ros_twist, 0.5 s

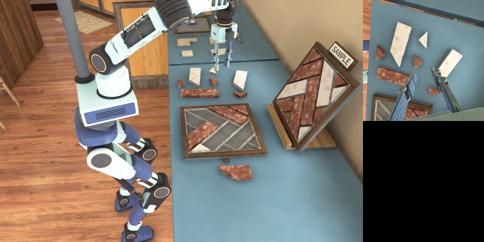R 517 0 968, -1 0 -100, 98 20 -1, 45. Base. Camera -28 -1061 1609, 24 74 -63, 94 -33 -3

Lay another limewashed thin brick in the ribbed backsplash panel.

twist: {linear: {x: 0.024, y: 0.181, z: -0.061}, angular: {x: 0.00, y: -0.01, z: -0.66}}
gripper: {position: 0.045}
cmd_vel: {linear: {x: 0.000, y: 0.000}, angular: {z: 0.000}}
